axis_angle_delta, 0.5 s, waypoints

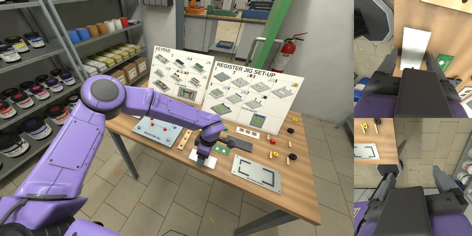R 432 -551 1198, 0 0 -100, 0 -100 0, 94. L 470 -4 904, 0 0 -100, 98 -19 0, 74. Base. Head 16 45. Camera 129 22 1471, 68 19 -71, 27 -96 0

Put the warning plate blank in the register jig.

right position: 0.0 0.0 0.0
left position: 0.0 0.0 -1.0; rotation: -0.36 -0.92 0.14 0.1; gripper: 3.4
head: -0.1 0.1
